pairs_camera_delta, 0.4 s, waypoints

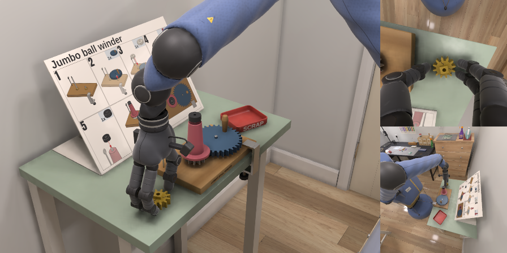R -70 150 978, 1 86 51, -49 45 -74, 59, tips 0 -42 176, 15 40 178, -15 40 178. Base. Camera 651, -1 -86 -51

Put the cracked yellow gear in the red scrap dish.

position x=-1 y=+0 z=+0 rotation rx=+0.0 ry=+0.0 rz=+0.1 grip=-10 thumb thumb_x=+0 thumb_y=+5 thumb_z=+0 index index_x=+0 index_y=-5 index_z=+0 middle middle_x=+0 middle_y=-5 middle_z=+0 | base forward=+0 left=+0 turn_left=+0.0
